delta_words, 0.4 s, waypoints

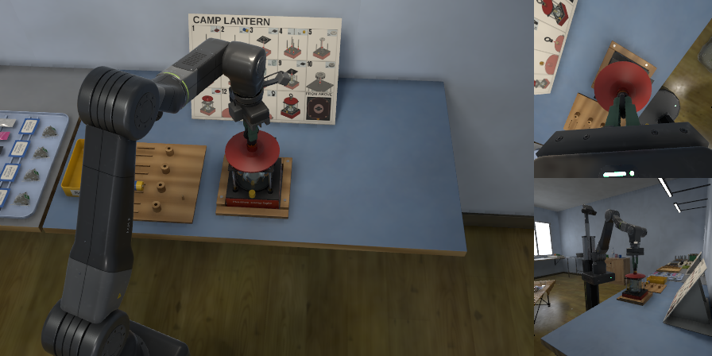R -66 1066 941, 0 100 0, 49 0 -87, 8. Camera 2067, -2 80 60, 100 3 0

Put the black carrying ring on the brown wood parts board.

R left 1 up 28 tipaway 0 close 8
